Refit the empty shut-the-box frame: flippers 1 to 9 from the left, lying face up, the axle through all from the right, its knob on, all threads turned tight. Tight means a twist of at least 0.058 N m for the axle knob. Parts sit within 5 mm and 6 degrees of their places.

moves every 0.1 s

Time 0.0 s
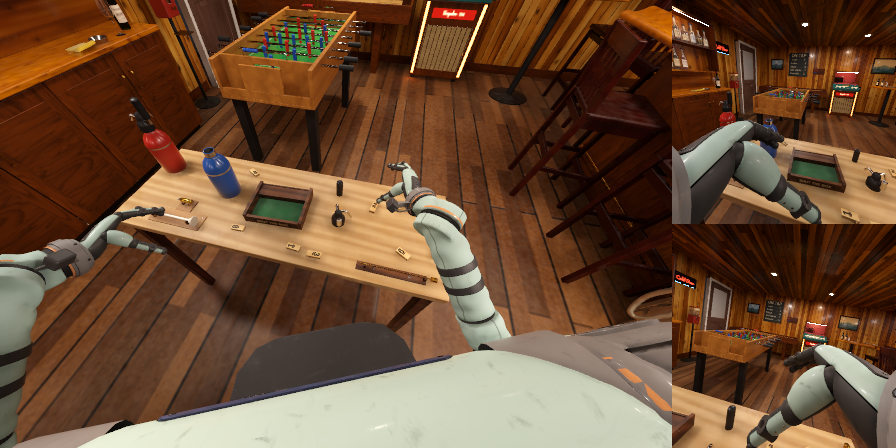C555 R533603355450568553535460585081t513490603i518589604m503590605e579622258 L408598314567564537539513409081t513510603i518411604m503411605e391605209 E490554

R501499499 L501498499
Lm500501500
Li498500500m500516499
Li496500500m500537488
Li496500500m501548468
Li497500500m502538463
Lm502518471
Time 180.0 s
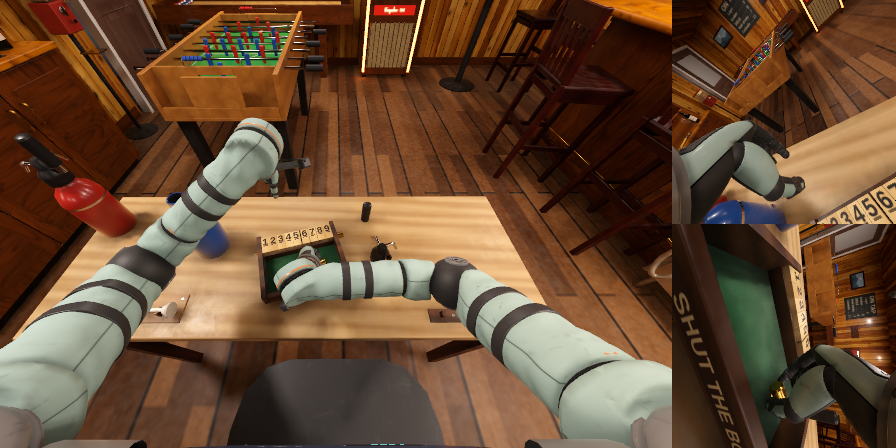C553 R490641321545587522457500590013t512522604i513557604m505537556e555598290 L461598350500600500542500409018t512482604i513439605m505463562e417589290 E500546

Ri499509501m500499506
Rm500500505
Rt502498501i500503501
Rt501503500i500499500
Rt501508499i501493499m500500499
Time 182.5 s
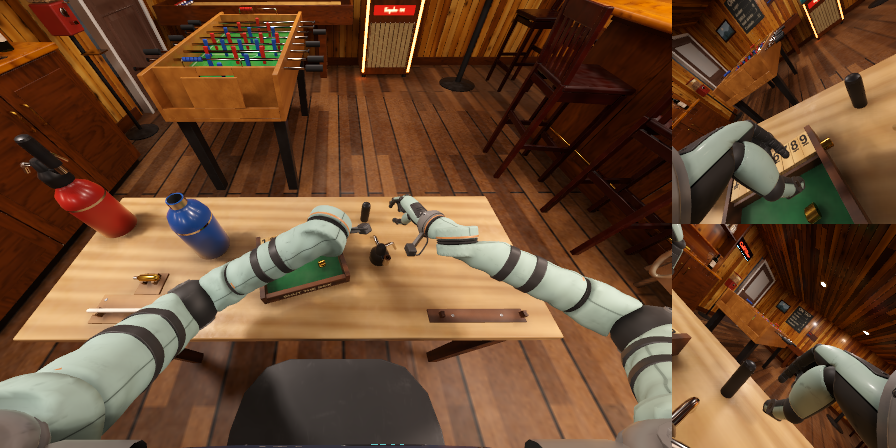C553 R540620350471585545476448582016t513519605i513560605m505536562e615588265 L492622330510599506546500411018t512482604i513439605m505463562e433605281 E500546

R500509500 L495526453501499497500e489526466
R500503499 L495515473e495517476
L498507491e500507489
Le500502497
hold
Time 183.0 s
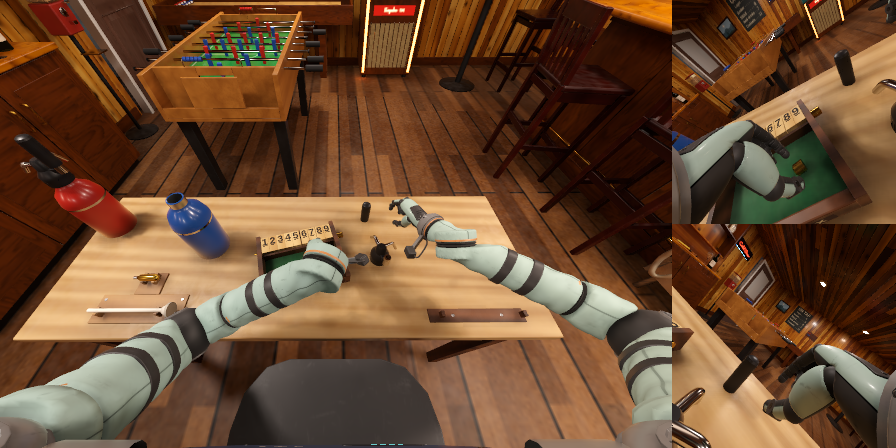C553 R540623351471584545476448582016t513519605i513560605m505536562e615590264 L492630318513599507546500411018t512482604i513439605m505463562e431613270 E500546

hold
hold
hold
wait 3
R498499500 L498499500
hold
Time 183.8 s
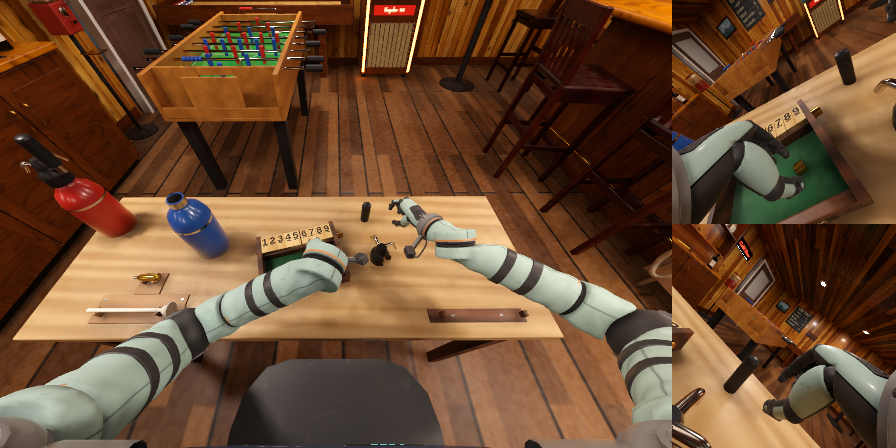C553 R540623351471584545476448582016t513519605i513560605m505536562e615590265 L491630318513599507546500411018t512482604i513439605m505463562e431613270 E500546

R498498499
L499498499
hold
L499499499
L499503500
L498508502
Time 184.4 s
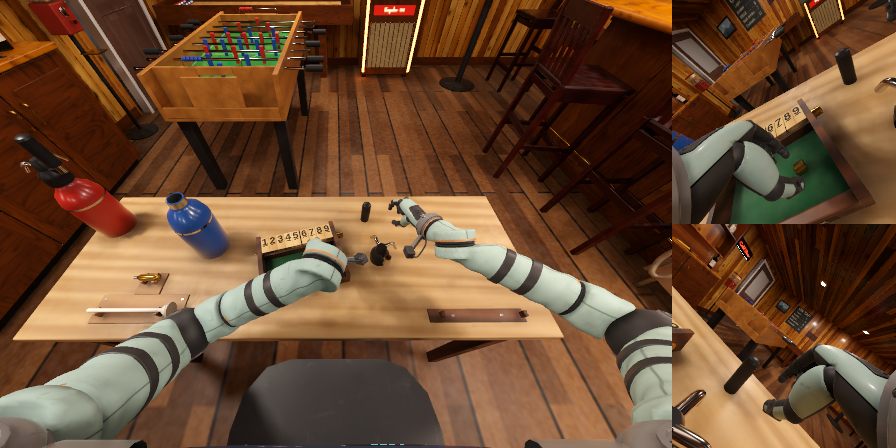C553 R540623351471584545476448582016t513519605i513560605m505536562e615590265 L491631318513599507546500411018t512482604i513439605m505463562e430613270 E500546

L497514503501501499500
L496516504
L496514504500501500500
L497510502t501497500i500503500e492493506
L498505501t501495500i500505500e494495505
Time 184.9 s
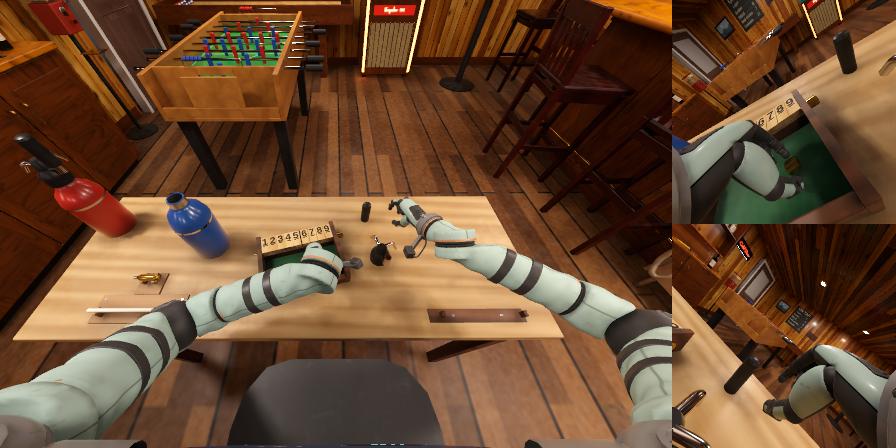C553 R540623351471584545476448582016t513519605i513560605m505536562e615590265 L490639320513599507545500411018t512482604i513439605m505463562e425610273 E500546

hold
L499498500t500496500i500505500
L499498501t500497500i500505500
Lt500497500i500505500
Lt500497500i500505500
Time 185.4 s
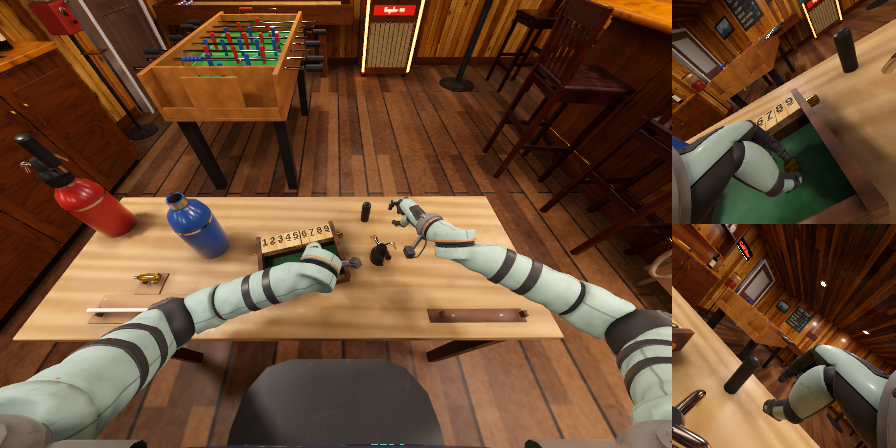C553 R540623351471584545476448582016t513519605i513560605m505536562e615590265 L490640321513599507545500411009t513476604i513446606m505463562e424609274 E500546

Lt499497500i500506500
Lt500498500i501503499
Lt500494498i501507497m500500498
Lt501493498i501507497m500500497
L499498499t501490497i501509497
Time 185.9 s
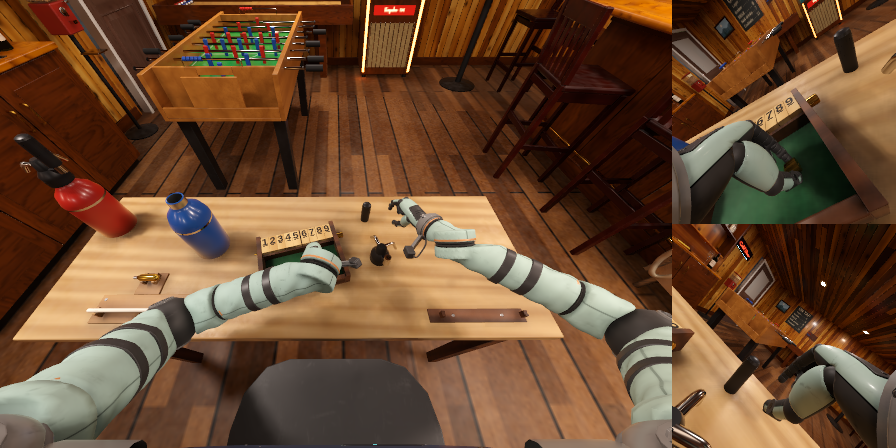C553 R540623351471584545476448582016t513519605i513560605m505536562e615590265 L490640321513599507545500411006t513475604i513450605m505463561e424609274 E500546

L499496499m500500497
L499493499
L500489499m500500497
L500486499
L499487499
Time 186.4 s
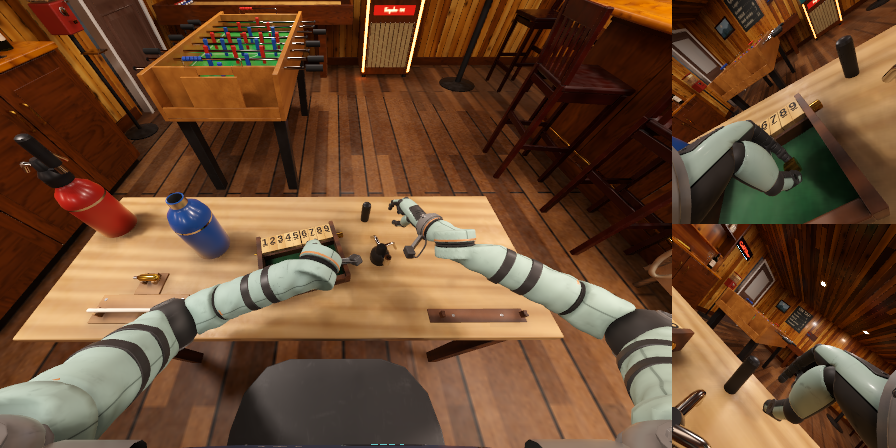C553 R540623351471584545476448582016t513519605i513560605m505536562e615590265 L490637321513599507545500411006t513474604i513450605m505463557e425610273 E500546

L499487499m500500498
L499480499
R497498498 L499475499e508501501
R482498494 L497477499500501499500m500500498
R464499489 L490482500499501499500
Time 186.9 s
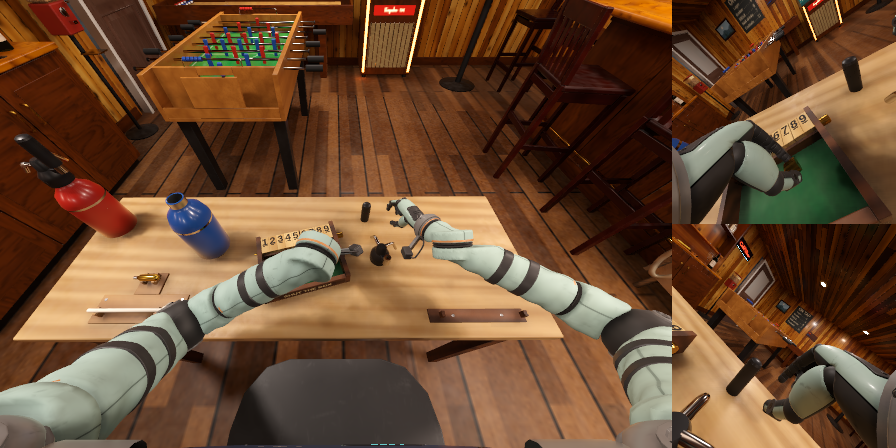C553 R537623350471584545476448582016t513519605i513560605m505536562e613592265 L489626321514599507544500410006t513474604i513450605m505463555e428611273 E500546

R447499484e468527510 L468490502495503498500t501490497i502510497
R436499480e458531512 L446497504492505497500t501489497i502511497m500499499
R438502481e454530508 L433499506491506496500
R448507484e458525503 L430499506490506495500
R470514490e474516499 L431499505489507496500
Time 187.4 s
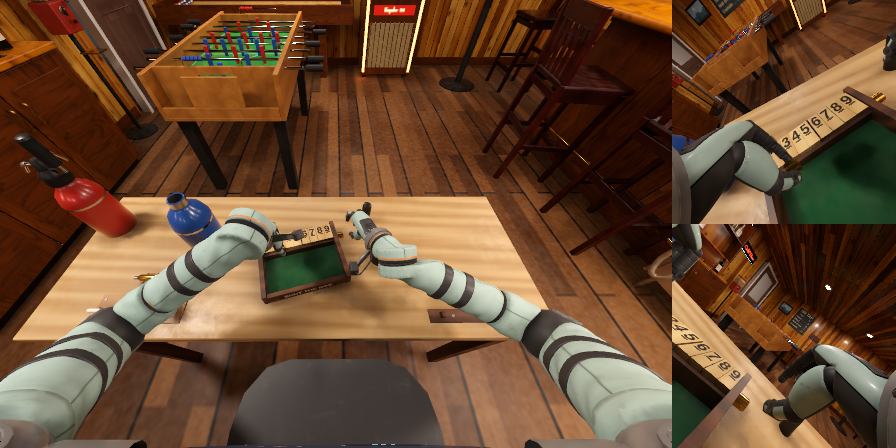C553 R507625341472585545476448582016t513519605i513560605m505536562e593608269 L461624323521597491536484408006t513474604i514450606m505462553e402603266 E500546

R491518495e490508496 L435501505490507497500e458481474
R501514499e498503496 L450508504492505498500
R502508499e499501498 L467516502495503499500
Re500501500 L484522501
L496523500499500501500
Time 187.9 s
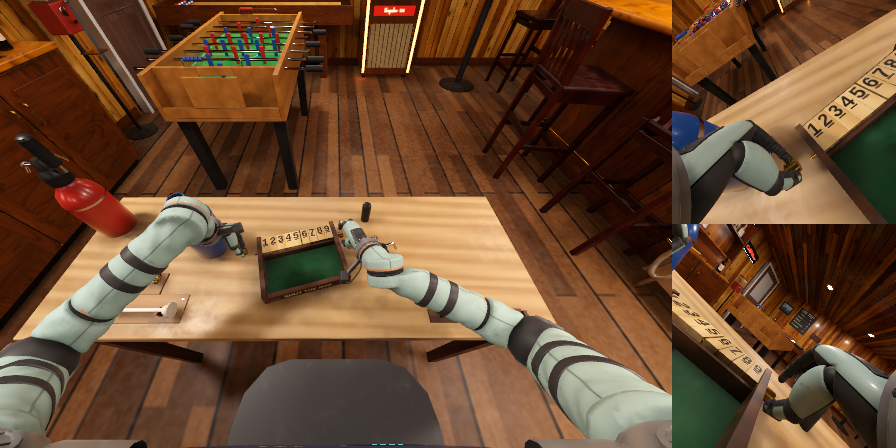C553 R505632340471584545476448582016t513519605i513560605m505536562e590610267 L437631325524594477527471408006t513474604i514450606m505462553e389599255 E500546

L500517499t501491498i501510497
L501508499t501494499i501506498
Lt501495499i500505498m500501501
L501500499m500501502
L501499499
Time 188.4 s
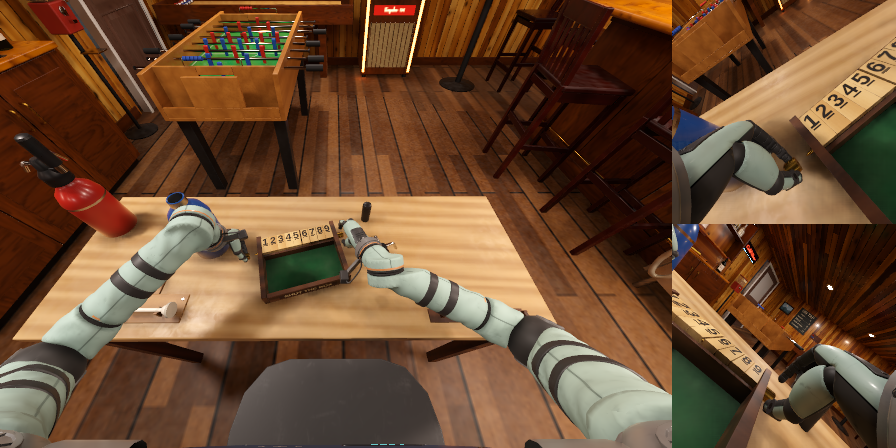C553 R505632340471584545476448582016t513519605i513560605m505536562e590610267 L437636325523594476527470409006t513474604i513449605m506463554e391601253 E500546

Lm500500502
hold
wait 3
R502499499 L501498499
hold
hold
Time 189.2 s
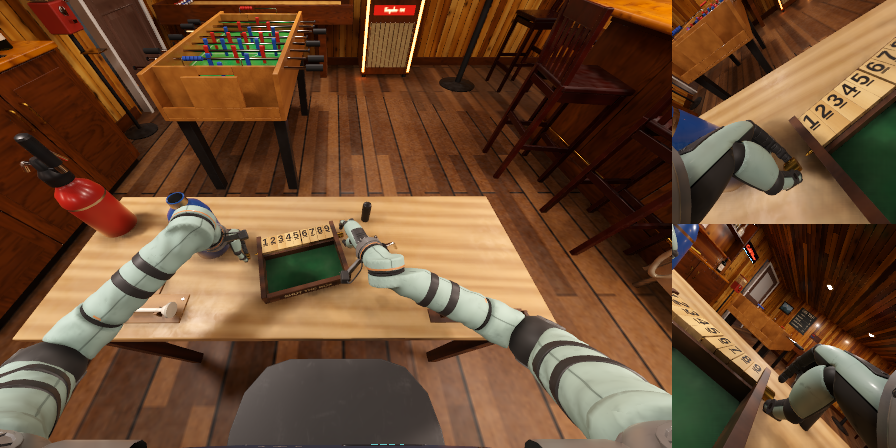C553 R505632340471585545476448582016t513519605i513560605m505536562e590610267 L437636324523594476527470409006t513474604i513449605m506463556e391601253 E500546

hold
L501498499501500499500
L500498499501500498500
R501498500501501500500 L500498499501500497500
L500498499501500497500
R500498499 L500498499501500497500
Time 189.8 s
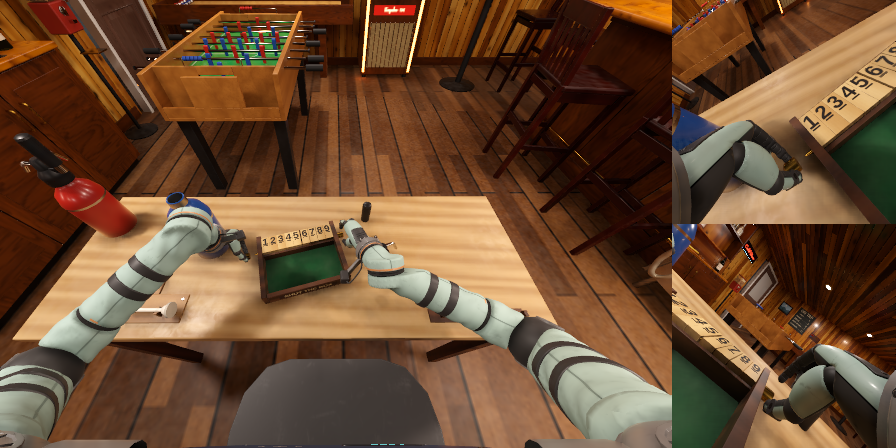C553 R505632340472584546477447582016t513519605i513560605m505536562e590610267 L437636324526594477526470408006t513474604i513449605m506463556e390601252 E500546

L500499499501499497500
hold
hold
L501498499
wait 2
R500501501 L502498500
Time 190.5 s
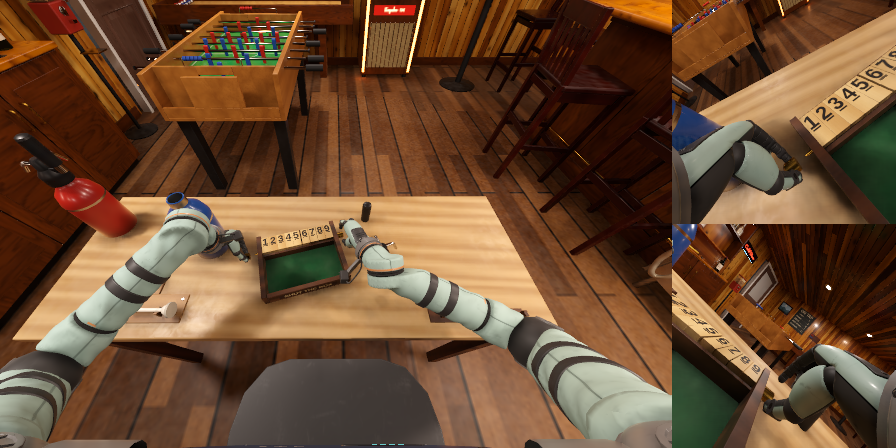C553 R505632340472584546477447582016t513519605i513560605m505536562e590610267 L437636324529593478526470408006t513474604i513449605m506463556e390602251 E500546

R499504502 L503498500
R499506504500499501500 L504499500
R498507504 L505499501500501501500
R499506504 L504498501
R499504503 L503498500
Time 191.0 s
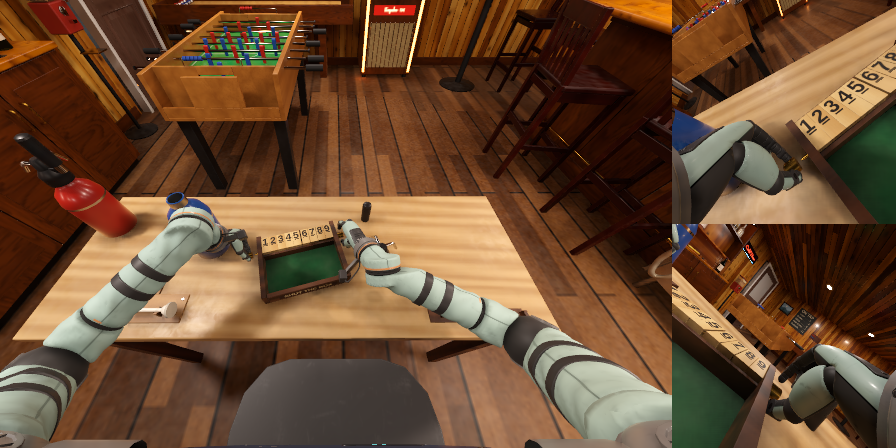C553 R504636342471584546476447582016t513519605i513560605m505536562e588611267 L439636325528593478526471408006t513474604i513449605m506463556e391602252 E500546

hold
hold
Rt500504500i500497500 L501498499
R501499499t500506500i500495500
Rt500506500i500495500
Rt500505500i500494500
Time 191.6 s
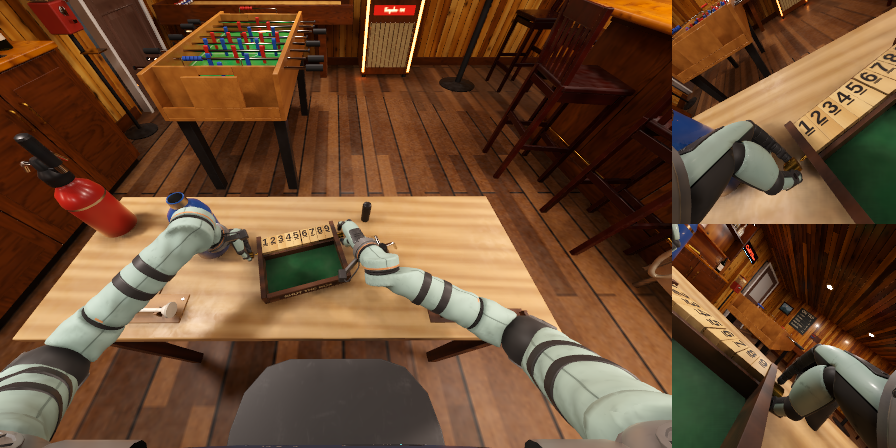C553 R504636343471584546476447582011t513523605i513557606m505536562e588611267 L440636325528593478526471408006t513474604i513449605m506463556e391602253 E500546

Rt500505500i500494500
Rt500505500i500494500
Rt500503500i500497500
Rt500504498i501495498
Rt501508497i502491497m500500498
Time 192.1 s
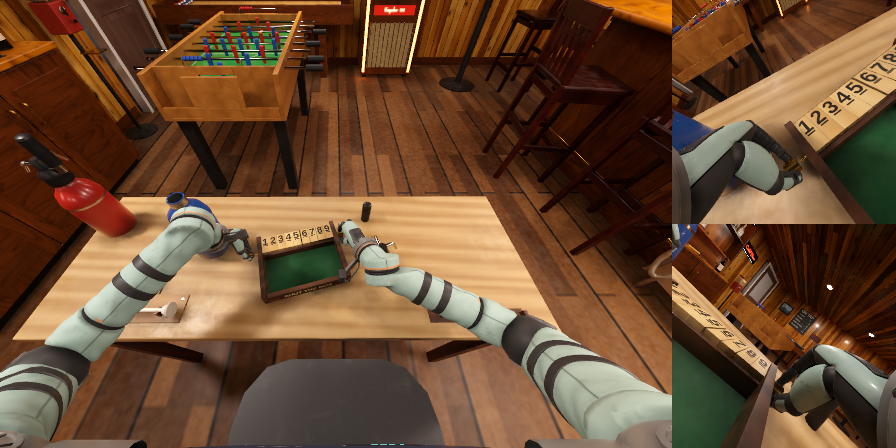C553 R504636343471584546476447582005t513527605i513552606m505536562e588611267 L440636325528593478526471408006t513474604i513449605m506463556e391602253 E500546

Rt501511496i502488496m500500497
hold
Rm500500497 L502498499
Rm500500497 L503498500
L504498500t499494499
